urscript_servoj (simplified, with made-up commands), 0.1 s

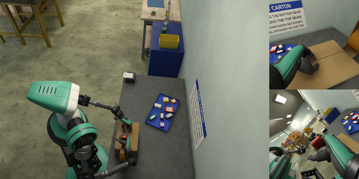R joints -24 26 39 121 126 -94 20, 241 -249 1185, -41 91 -4, 91 41 -2, 0, tips 17 22 128, 19 35 75, 5 33 74, -8 27 72, -24 26 70. L joints 34 10 -58 97 43 -59 31, 369 -181 995, -30 -39 -87, -78 63 -1, 7, tips 18 -31 122, 16 -64 124, 6 -43 69, -10 -41 62, -21 -40 56. Torso joints 402. Base. Camera -45 -830 2457, 38 53 -76, 83 -56 3
right: servoj([-0.4105, 0.4499, 0.6734, 2.1113, 2.1996, -1.6409, 0.3541])
right: rq_move(255)
right: set_thumb([0.017, 0.022, 0.128])
right: set_index([0.019, 0.035, 0.075])
right: set_middle([0.005, 0.033, 0.074])
right: set_ring([-0.008, 0.027, 0.072])
right: set_little([-0.024, 0.026, 0.070])
left: servoj([0.5925, 0.1749, -1.0045, 1.6863, 0.7566, -1.0372, 0.5406])
left: rq_move(235)
left: set_thumb([0.018, -0.031, 0.122])
left: set_index([0.016, -0.064, 0.124])
left: set_middle([0.006, -0.043, 0.069])
left: set_ring([-0.010, -0.041, 0.062])
left: set_little([-0.021, -0.040, 0.056])
set_torso([0.402])
set_base([0.000, 0.000, 0.0000])

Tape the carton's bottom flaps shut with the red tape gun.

right: servoj([-0.3814, 0.4465, 0.6537, 2.0993, 2.2238, -1.6407, 0.3343])
right: set_thumb([0.017, 0.031, 0.127])
right: set_index([0.019, 0.035, 0.070])
right: set_middle([0.005, 0.033, 0.068])
right: set_ring([-0.008, 0.028, 0.068])
right: set_little([-0.025, 0.025, 0.060])
left: servoj([0.5877, 0.1766, -1.0084, 1.6739, 0.7575, -1.0309, 0.5320])
left: rq_move(202)
left: set_thumb([0.015, -0.023, 0.124])
left: set_index([0.015, -0.071, 0.125])
left: set_middle([0.006, -0.043, 0.071])
left: set_ring([-0.010, -0.041, 0.064])
left: set_little([-0.021, -0.039, 0.058])
set_base([0.000, 0.000, -0.0003])
